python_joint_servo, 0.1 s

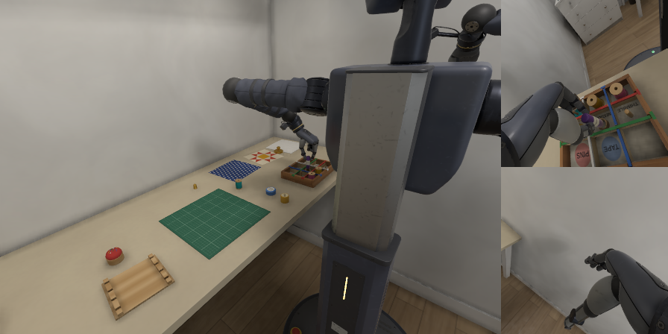R joints 113 33 -83 110 -100 89 -111, 501 -59 402, 0 0 -100, 99 15 0, 96, tips 15 -12 123, 21 106 124, 4 106 125, -13 107 122, -28 104 102. L joints 67 100 -95 116 123 -51 -85, 310 379 90, 2 0 -100, -18 98 -1, 6, tips 15 -31 124, 16 -60 125, 7 -45 62, -10 -43 56, -22 -41 51. Torso joints 712. Base. Camera -635 -127 542, 66 62 -42, 66 -75 -6
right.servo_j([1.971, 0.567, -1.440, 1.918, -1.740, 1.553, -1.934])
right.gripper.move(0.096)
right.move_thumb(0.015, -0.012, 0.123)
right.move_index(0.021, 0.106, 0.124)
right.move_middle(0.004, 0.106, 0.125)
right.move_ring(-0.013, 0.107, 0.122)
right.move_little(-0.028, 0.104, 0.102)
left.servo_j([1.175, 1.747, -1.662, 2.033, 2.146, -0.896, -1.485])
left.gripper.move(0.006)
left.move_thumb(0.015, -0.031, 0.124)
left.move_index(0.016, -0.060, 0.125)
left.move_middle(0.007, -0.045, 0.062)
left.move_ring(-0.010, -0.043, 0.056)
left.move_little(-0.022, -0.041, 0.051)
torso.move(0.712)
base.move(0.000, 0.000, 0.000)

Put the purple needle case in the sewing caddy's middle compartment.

left.servo_j([1.168, 1.738, -1.671, 2.024, 2.146, -0.883, -1.494])
left.gripper.move(0.000)
left.move_thumb(0.016, -0.040, 0.122)
left.move_index(0.017, -0.050, 0.122)
left.move_ring(-0.010, -0.044, 0.055)
left.move_little(-0.021, -0.041, 0.051)
